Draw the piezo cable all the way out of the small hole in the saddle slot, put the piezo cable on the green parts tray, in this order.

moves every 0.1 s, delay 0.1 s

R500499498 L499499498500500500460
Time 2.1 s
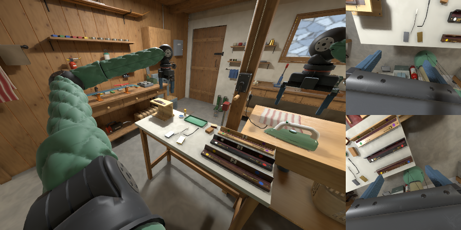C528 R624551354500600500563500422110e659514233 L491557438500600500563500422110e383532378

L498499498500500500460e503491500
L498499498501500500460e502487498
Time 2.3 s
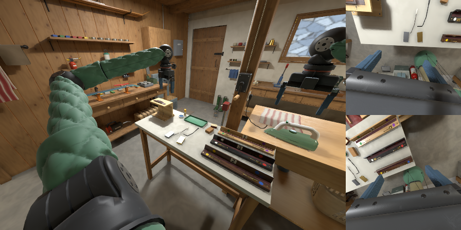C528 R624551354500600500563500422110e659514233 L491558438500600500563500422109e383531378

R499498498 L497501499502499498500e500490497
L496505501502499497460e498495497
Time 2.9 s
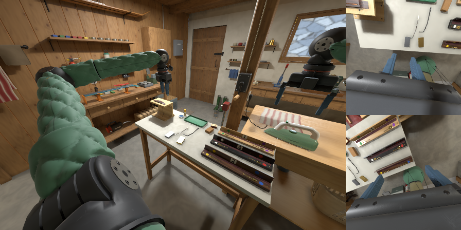C528 R624551354500600500563500422110e659514233 L488565442509599508567500425037e376526370

L488528516511495489500
L487529517511495489500
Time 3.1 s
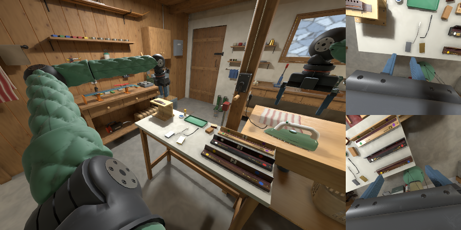C528 R624551354500600500563500422110e659514233 L486572446517597516570500428037e371523365

L487529518511495489500
L487530519512494489500
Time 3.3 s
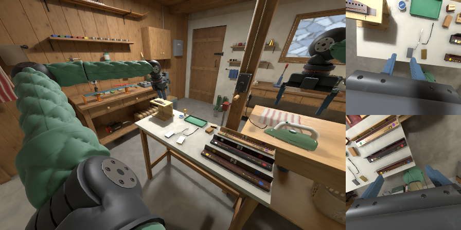C528 R624551355500600500563500423110e659514234 L483578451524594525572500431037e368521360

R500499498 L487530519512494489500
L487529519512495490500
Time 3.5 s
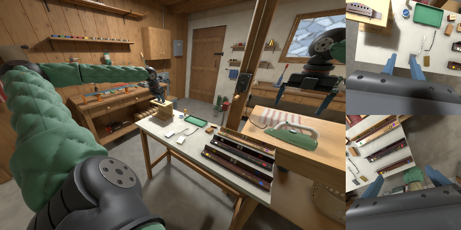C528 R624551355500600500563500423110e659514234 L480585455530589533575500434037e366519357

L488529519513495490500
L489529519513494490500
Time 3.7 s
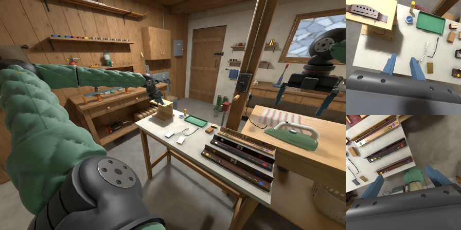C528 R624551354500600500563500423110e659514233 L477592459535584542578500437037e364519354

R500498499 L489530520513494490500
L489529521513494491500
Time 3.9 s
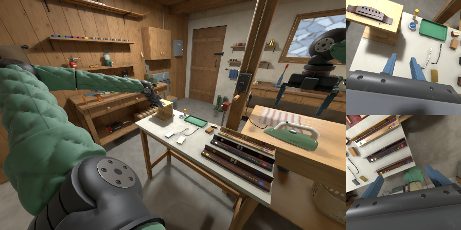C528 R624551355500600500563500422110e659514234 L475598464538577551580500441037e363519354

L490528521513495492500
R500499498 L491528521513495492500
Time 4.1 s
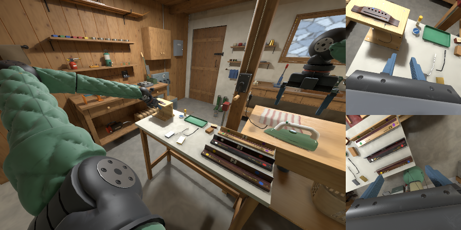C528 R624551355500600500563500423110e659514234 L473605469541569559583500444037e363521354

L492527521513495492500
L495526520512495492500e498546514
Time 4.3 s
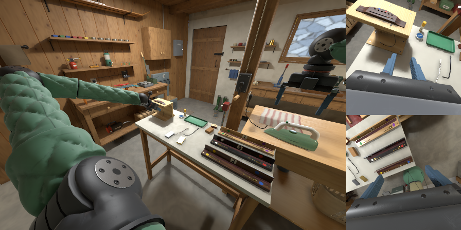C528 R624551355500600500563500422110e659514234 L470611473542561567585500447037e361529355

L497523521512495493500e502543516
L499523522511495494500e507541519
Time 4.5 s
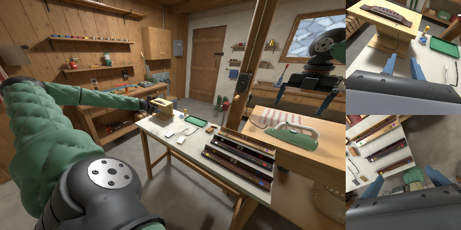C528 R624551355500600500563500422110e659514233 L470617478543553573586500450037e361537357

L502520521510496495500e512534521
L504515519508497496500e512527519
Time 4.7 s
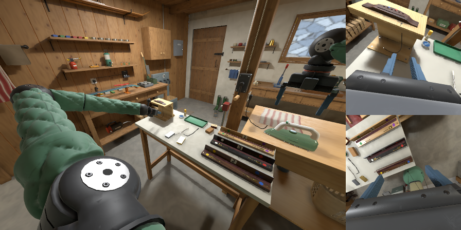C528 R625551355500600500563500422110e659514233 L470622483543546578588500452037e362543360

L504509513506498497500
L503502507
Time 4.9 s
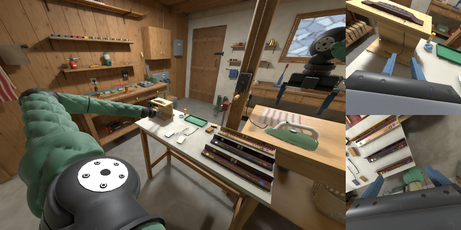C528 R624551354500600500563500422110e659514233 L471624486543542580588500453037e363548362

L500500502
hold
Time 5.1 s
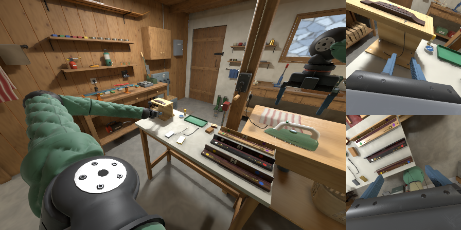C528 R624551354500600500563500422110e659514233 L471625487543541581589500454037e364549363

L500498499
hold
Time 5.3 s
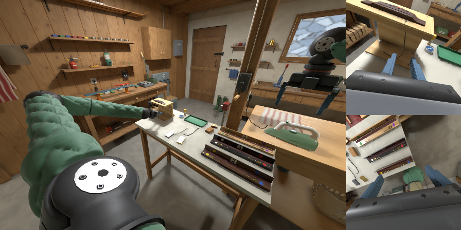C528 R624551354500600500563500422110e659514233 L471625487542541581589500454037e364549363

hold
hold
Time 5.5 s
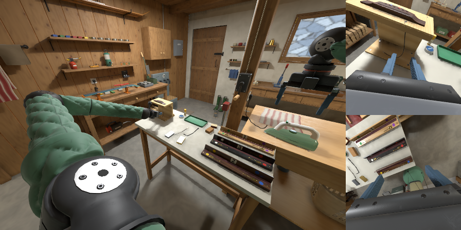C528 R624551355500600500563500422110e659514233 L471625487542541581589500454037e364549363

hold
L500496497
hold
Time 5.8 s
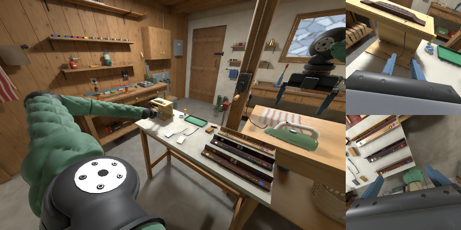C528 R624551354500600500563500422110e659514233 L471625487542541581589500454037e364549363

L499497498
hold
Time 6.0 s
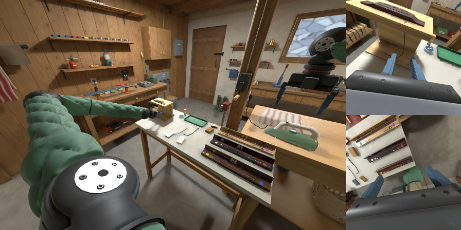C528 R624551354500600500563500422110e659514233 L471624487542541581589500454037e364548363

hold
hold
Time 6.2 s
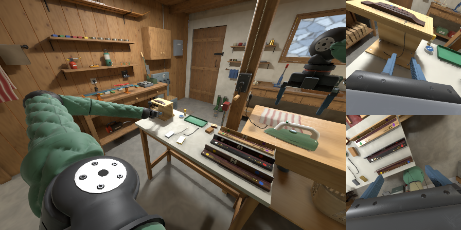C528 R624551355500600500563500422110e659514233 L471624487542541581589500454037e364548363

L502498502
L504498507
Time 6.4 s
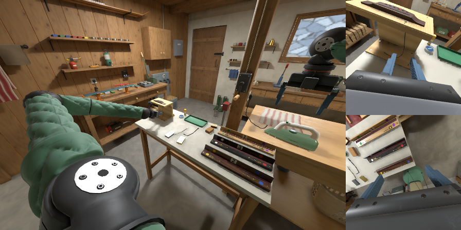C528 R624551355500600500563500422110e659514233 L471624488542541581589500454037e364549363

L507499514
L510500519
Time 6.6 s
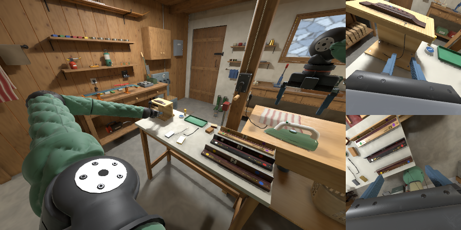C528 R624551355500600500563500422110e659514233 L473625491542541581589500454037e366549366

L511501523
L511500522
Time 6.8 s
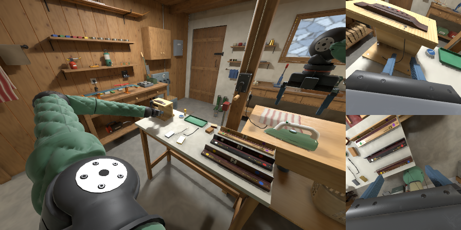C528 R624551355500600500563500423110e659514233 L475626496543541581589500453037e369551369

L510498519501499500500
L508498516
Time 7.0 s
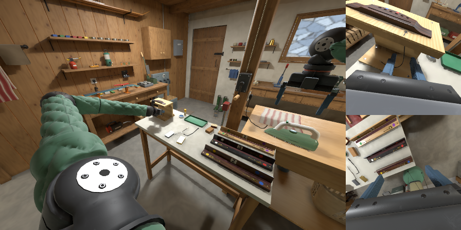C528 R624551354500600500563500423110e659514233 L478626500542541581589500454037e372553372

L505497511
L503497504
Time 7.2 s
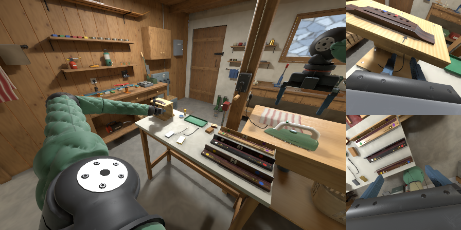C528 R624551354500600500563500422110e659514233 L479626503542541581589500454037e374554374

hold
L500498499
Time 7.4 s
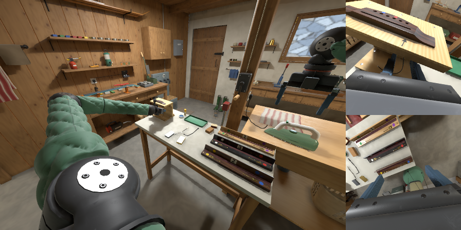C528 R624551354500600500563500422110e659514233 L479626504542540581589500454037e374554374

L500498499500500500463
hold
hold
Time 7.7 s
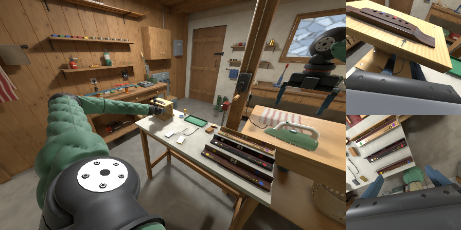C528 R624551354500600500563500422110e659514233 L479626504542540581589500454034e374554374

hold
hold
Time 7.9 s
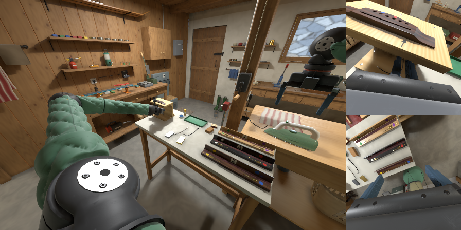C528 R624551354500600500563500422110e659514233 L479626504542541581589500454001e374554374

hold
hold
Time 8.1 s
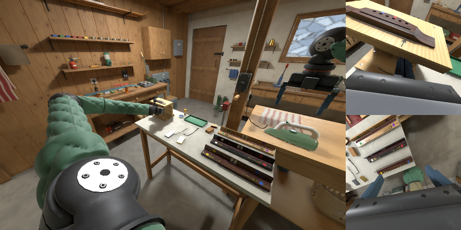C528 R624551354500600500563500422110e659514233 L479626504542541581589500454001e374554374

hold
L499500498499500500500
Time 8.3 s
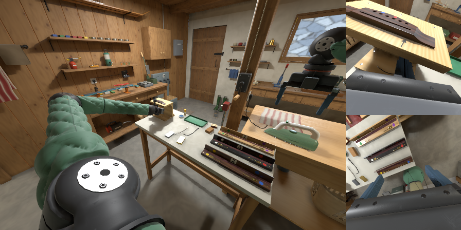C528 R624551354500600500563500422110e659514233 L479626504542541581589500454001e374554374

L499503498498500501500
L499508496496500503500
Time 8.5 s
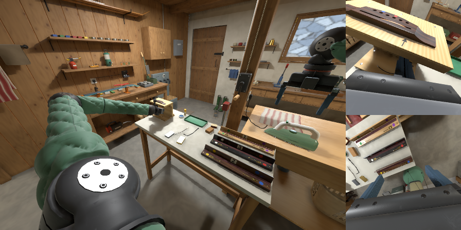C528 R624551354500600500563500422110e659514233 L479627504542542581589500454001e374554374

L498514494493500504500
L496516491491500505500
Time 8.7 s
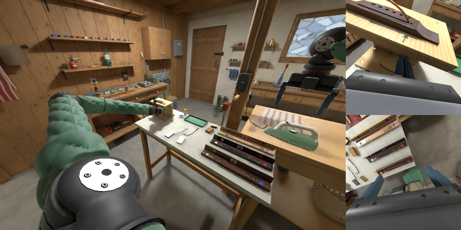C528 R624551354500600500563500422110e659514233 L479630503540547578589500454001e375553375

L494515488489500505500
L492512483489500506500
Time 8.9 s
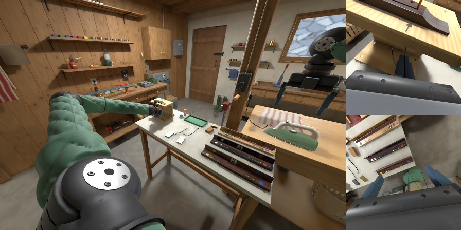C528 R624551354500600500563500422110e659514233 L477634501538554575589500454001e375552375

L491509480489500506500
L490505477490500505500
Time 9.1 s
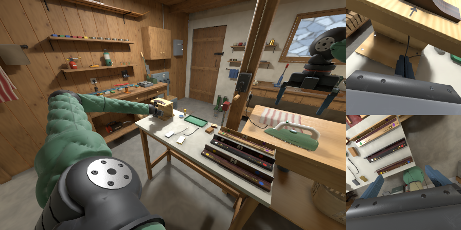C528 R624551354500600500563500422110e659514233 L476636497536562570589500454001e375550374

L488503475491500504500
L487501474493500504500
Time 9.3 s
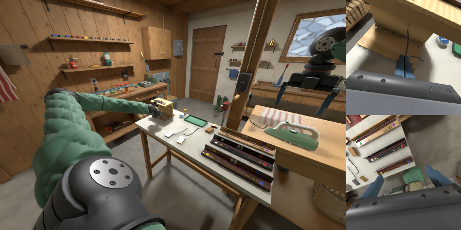C528 R624551354500600500563500422110e659514233 L473637492534567566589500454001e373547372

L486500473494500503500
L487498471493500503500
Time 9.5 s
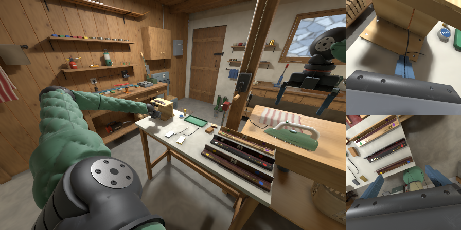C528 R624551354500600500563500422110e659514233 L470638487532571563589500454001e371544370

L486495470493500504500
L487490469492500504500e493491491
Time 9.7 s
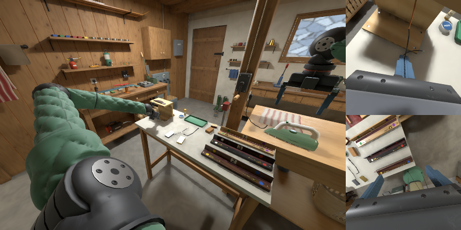C528 R624551354500600500563500422110e659514233 L467637481530575559589500454001e369540367

L489483468491500504500
L495473472490499505500
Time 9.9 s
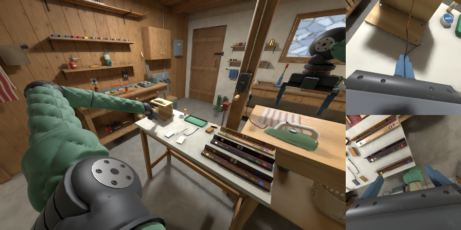C528 R624551354500600500563500422110e659514233 L465634474528579554589500455001e366537363

L502467476489497506500
L510463481488495505500
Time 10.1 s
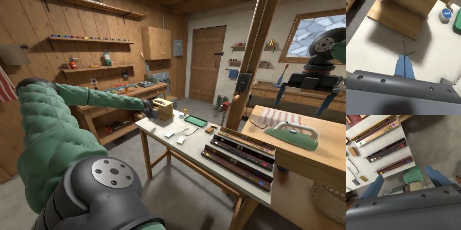C528 R624551354500600500563500422110e659514233 L465628469523585548590500456001e365535362

L515462485488493505500
L518464488489491505500
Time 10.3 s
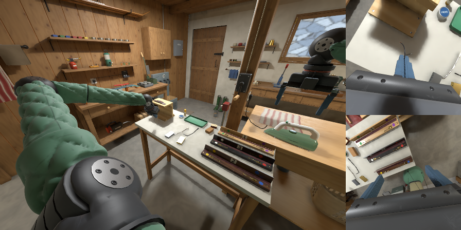C528 R624551355500600500563500423110e659514234 L468620466518589541592500461001e366535363

L519467490490491504500
L517472492491492503500
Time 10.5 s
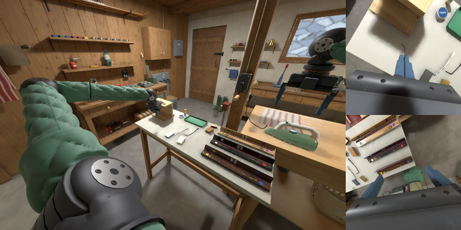C528 R624551355500600500563500423110e659514233 L472614464512593536594500467001e368537366

L513478493493494502500
L507487495496496501500
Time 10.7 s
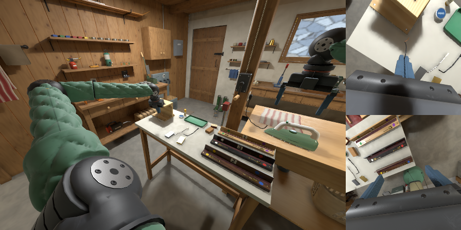C528 R624551354500600500563500422110e659514233 L475609463509595531596500472001e370539368

L503493497
L501496499500499500500
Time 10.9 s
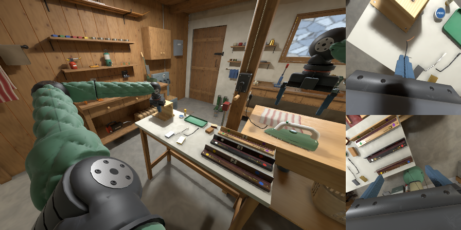C528 R624551354500600500563500422110e659514233 L476608462509595530596500473001e370540369

L500497499
hold
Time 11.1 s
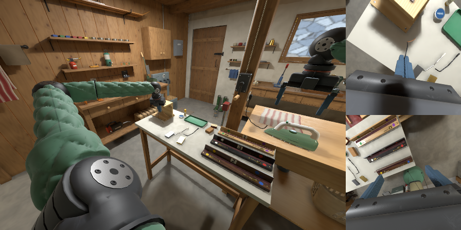C528 R624551354500600500563500422110e659514233 L476608463509595530596500474001e371540369

hold
hold
